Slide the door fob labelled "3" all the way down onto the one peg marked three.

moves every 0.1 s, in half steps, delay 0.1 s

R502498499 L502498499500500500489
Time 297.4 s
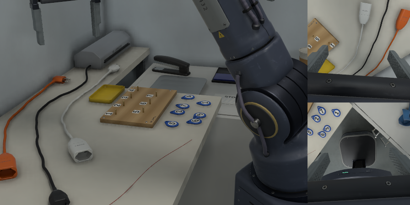C523 R557555539500600500588500548110e629497507 L452563487500600500412500453110e507500431

L510500502500502500500
L522502507500508500477
R504500499 L541506517500516500500
L560512527500524500475
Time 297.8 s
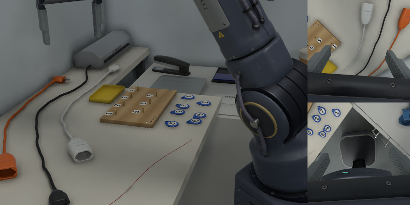C523 R557555539500600500588500548110e629497507 L454563489500600500410500456093e507500431

L581518536500532500500
L595522543501536502489
L596524544501538502500
L596528544500538500488
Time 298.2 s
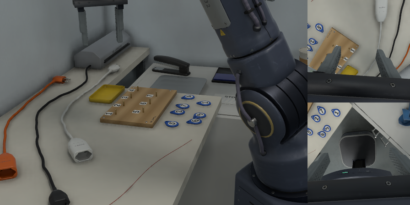C523 R557555539500600500588500548110e629497507 L471568497500600500403500477064e511498430

L595530543499538498500
L595534543500538500489
L593538541500538500500
L593542541502540499500
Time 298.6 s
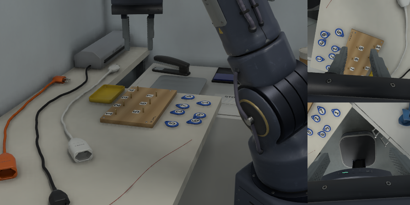C523 R557555539500600500588500548110e629497507 L490575506499600500400499505041e512498432

L588546541502540499500
R502498499 L586552539500538500500
L584558539500538500500
L578566536502538499500
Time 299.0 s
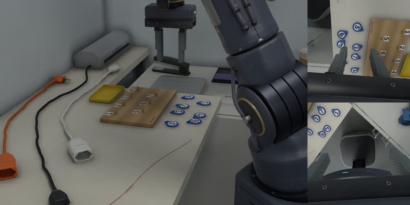C523 R557555539500600500588500548110e629497507 L508585515500600500405500533041e512499440

L569574531502538499500
L559582526500540500500
L547586521500538500500
L532584512502532499500
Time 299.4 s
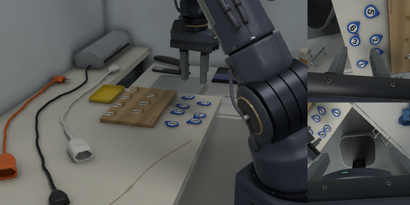C523 R557555539500600500588500548110e629497507 L522602521500600499419500558041e511503453

L518570506503526500500
L508550501501518502500
L503524500500510500500
L502508499
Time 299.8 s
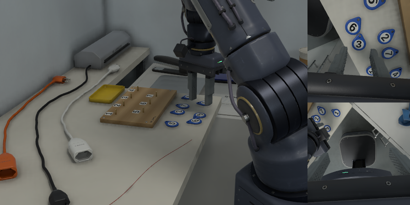C523 R557555539500600500588500548110e629497507 L525615523499600500429500571041e509508462

hold
hold
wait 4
L500508497501502502500
L500520497
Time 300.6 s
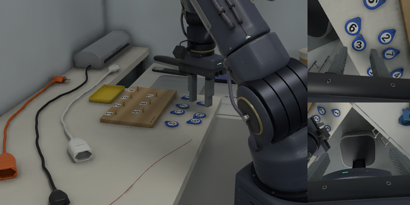C523 R557555539500600500588500548110e629497507 L525615523500600500430500571041e509509463

L500532497500502500500
L500534497500504500500
L500530497
L502520499
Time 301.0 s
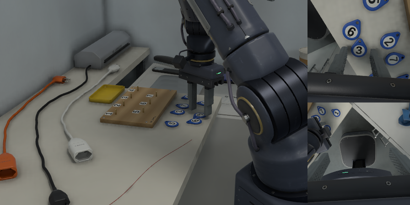C523 R557555539500600500588500548110e629497507 L525622522500600500432500573041e508511466

L502510499
hold
hold
L502498499502500499487
hold
